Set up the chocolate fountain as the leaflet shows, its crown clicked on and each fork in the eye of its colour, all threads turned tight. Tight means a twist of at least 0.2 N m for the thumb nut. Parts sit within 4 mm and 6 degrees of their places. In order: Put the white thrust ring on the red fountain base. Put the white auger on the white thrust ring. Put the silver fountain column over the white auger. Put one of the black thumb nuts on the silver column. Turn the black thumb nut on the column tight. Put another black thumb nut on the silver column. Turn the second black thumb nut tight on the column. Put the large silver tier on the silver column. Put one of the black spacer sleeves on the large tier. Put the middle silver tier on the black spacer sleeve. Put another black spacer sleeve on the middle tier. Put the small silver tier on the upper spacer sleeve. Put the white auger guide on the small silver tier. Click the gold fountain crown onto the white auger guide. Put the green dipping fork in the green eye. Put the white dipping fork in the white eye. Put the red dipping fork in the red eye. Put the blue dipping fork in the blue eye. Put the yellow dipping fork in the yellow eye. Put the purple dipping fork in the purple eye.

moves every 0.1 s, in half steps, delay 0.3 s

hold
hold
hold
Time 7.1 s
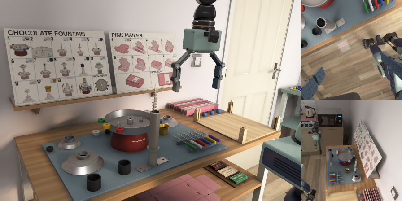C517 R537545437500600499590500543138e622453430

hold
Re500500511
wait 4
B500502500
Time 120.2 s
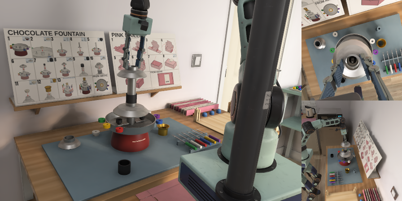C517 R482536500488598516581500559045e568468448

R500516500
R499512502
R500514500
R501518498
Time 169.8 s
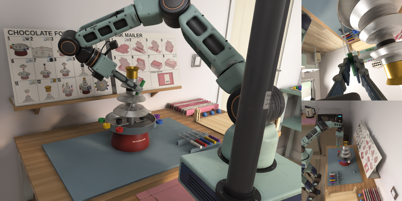C517 R482556477577552538454503589011e507488439

R398498545530452473500e438554421
R420518536524462481500e453550437
R448534525518474487500e466544453
R473536513508486495500e479530471
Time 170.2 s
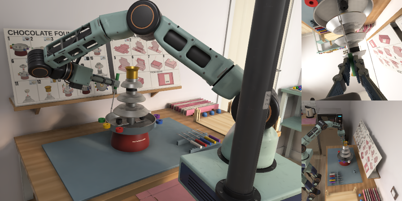C517 R460554485567525569428502569011e490500422

R492528505e489516485
R497516501500496500500
R499510502500498500500
R499506502
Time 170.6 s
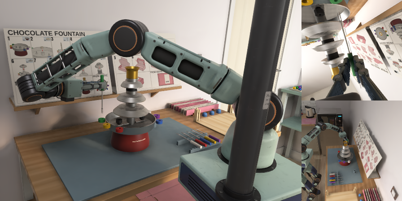C517 R450560489557512581418502557011e485508415

hold
hold
R500508500
R500516500
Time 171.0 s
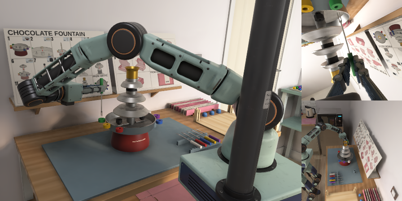C517 R450562490556513582418502557011e485508415

R500518500501500498500
R500514500
R500512500
R500514500
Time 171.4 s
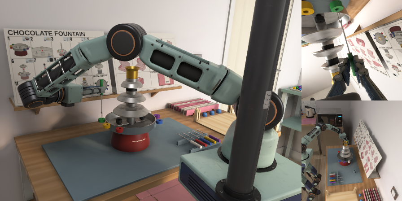C517 R450564490557512582418502557011e484510415

R500530500
R500548500
R500562500
R500568500
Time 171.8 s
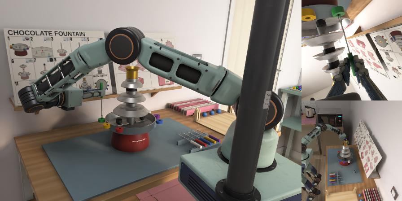C517 R451567490557512582418502557011e483512415

R500566500
R498558499
R500542500
R500526500
